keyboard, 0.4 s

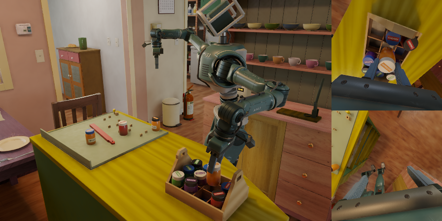R -64 323 1774, 0 100 0, -2 0 100, 110. L 160 489 777, -17 98 13, -60 0 -80, 43. Base. Camera 624, 0 34 94, 100 1 0

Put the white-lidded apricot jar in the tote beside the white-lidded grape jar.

L> d1 f30 w1 x10
